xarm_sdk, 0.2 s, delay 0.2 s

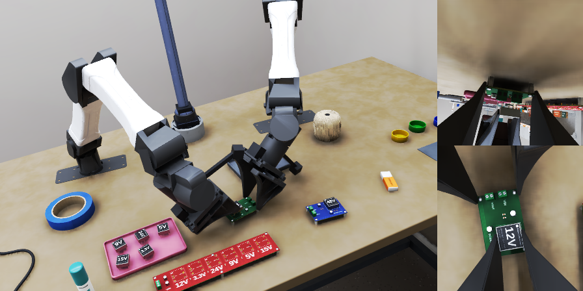R 412 21 43, -12 48 -87, 96 27 2, 24. L 387 78 18, 21 -72 -67, 96 28 1, 49. Camera 1052 -116 619, -83 16 -54, 26 96 -12
right.set_servo_cartesian([412.0, 21.4, 42.5, 178.9, -29.5, 106.2])
right.set_gripper_position(272)
left.set_servo_cartesian([387.2, 77.5, 18.1, 179.3, 48.3, 105.7])
left.set_gripper_position(552)

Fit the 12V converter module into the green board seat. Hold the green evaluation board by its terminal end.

right.set_servo_cartesian([412.4, 21.6, 39.4, 178.6, -29.6, 106.2])
right.set_gripper_position(158)
left.set_servo_cartesian([387.0, 77.7, 18.1, 179.3, 48.2, 105.7])
left.set_gripper_position(439)
